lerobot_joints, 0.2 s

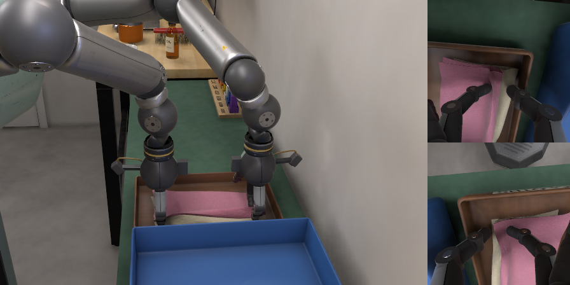R joints 113 6 -122 105 -56 15 74, 464 -1 36, -1 1 -100, -39 92 1, 22, tips 0 -21 145, 23 102 130, 0 19 147, -23 102 130. L joints 104 4 -126 62 -64 28 -96, 653 74 41, 1 0 -100, 40 -92 0, 22, tips 0 21 145, 23 -102 129, 0 -19 147, -23 -101 131. Torso joints 713. Base. Camera 782 -748 664, -23 84 -49, 96 28 3
{"right_j1.pos": 113.0, "right_j2.pos": 6.0, "right_j3.pos": -122.1, "right_j4.pos": 104.7, "right_j5.pos": -55.6, "right_j6.pos": 15.1, "right_j7.pos": 73.6, "right_grip.pos": 18, "right_thumb_x.pos": 0.0, "right_thumb_y.pos": -20.9, "right_thumb_z.pos": 144.8, "right_index_x.pos": 23.0, "right_index_y.pos": 101.8, "right_index_z.pos": 129.9, "right_middle_x.pos": 0.0, "right_middle_y.pos": 19.0, "right_middle_z.pos": 146.8, "right_ring_x.pos": -23.0, "right_ring_y.pos": 101.8, "right_ring_z.pos": 130.0, "left_j1.pos": 104.1, "left_j2.pos": 3.6, "left_j3.pos": -125.9, "left_j4.pos": 61.7, "left_j5.pos": -64.5, "left_j6.pos": 27.6, "left_j7.pos": -96.3, "left_grip.pos": 18, "left_thumb_x.pos": 0.0, "left_thumb_y.pos": 20.9, "left_thumb_z.pos": 145.0, "left_index_x.pos": 23.0, "left_index_y.pos": -101.8, "left_index_z.pos": 129.2, "left_middle_x.pos": 0.0, "left_middle_y.pos": -19.0, "left_middle_z.pos": 146.6, "left_ring_x.pos": -23.0, "left_ring_y.pos": -101.0, "left_ring_z.pos": 130.7, "t1.pos": 713.1, "forward.pos": 0.0, "left.pos": 0.0, "turn_left.pos": 0.0}

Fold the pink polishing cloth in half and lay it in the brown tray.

{"right_j1.pos": 114.6, "right_j2.pos": 6.8, "right_j3.pos": -120.8, "right_j4.pos": 105.8, "right_j5.pos": -56.6, "right_j6.pos": 16.5, "right_j7.pos": 73.9, "right_grip.pos": 27, "right_thumb_x.pos": 0.0, "right_thumb_y.pos": -27.9, "right_thumb_z.pos": 144.8, "right_index_x.pos": 23.0, "right_index_y.pos": 102.9, "right_index_z.pos": 129.3, "right_middle_x.pos": 0.0, "right_middle_y.pos": 26.0, "right_middle_z.pos": 146.9, "right_ring_x.pos": -23.0, "right_ring_y.pos": 103.0, "right_ring_z.pos": 129.3, "left_j1.pos": 105.9, "left_j2.pos": 4.0, "left_j3.pos": -125.3, "left_j4.pos": 62.6, "left_j5.pos": -65.6, "left_j6.pos": 28.5, "left_j7.pos": -96.3, "left_grip.pos": 27, "left_thumb_x.pos": 0.0, "left_thumb_y.pos": 27.9, "left_thumb_z.pos": 145.0, "left_index_x.pos": 23.0, "left_index_y.pos": -102.2, "left_index_z.pos": 128.8, "left_middle_x.pos": 0.0, "left_middle_y.pos": -26.0, "left_middle_z.pos": 146.6, "left_ring_x.pos": -23.0, "left_ring_y.pos": -102.5, "left_ring_z.pos": 129.1, "t1.pos": 713.2, "forward.pos": 0.0, "left.pos": 0.1, "turn_left.pos": 0.0}
